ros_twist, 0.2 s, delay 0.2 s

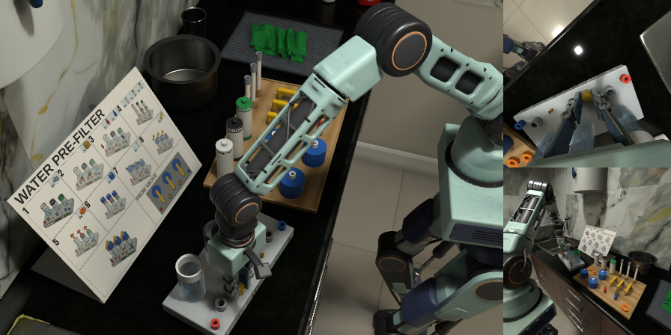R 493 318 59, 0 0 -100, 51 86 0, 22. Base. Camera 370 883 1082, 11 -65 -75, -98 -17 0

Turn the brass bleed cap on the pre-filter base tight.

twist: {linear: {x: 0.000, y: 0.000, z: 0.000}, angular: {x: 0.00, y: 0.00, z: -2.01}}
gripper: {position: 0.000}
cmd_vel: {linear: {x: 0.000, y: 0.000}, angular: {z: 0.00}}
